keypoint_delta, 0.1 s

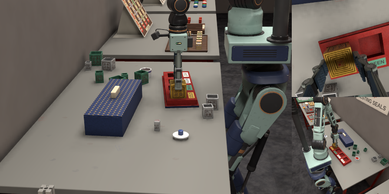R 101 529 1559, -1 100 -1, 1 1 100, 57. Base. Camera 614, -1 35 94, 100 3 0

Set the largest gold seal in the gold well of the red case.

R500501500500500509500500491 B500500500
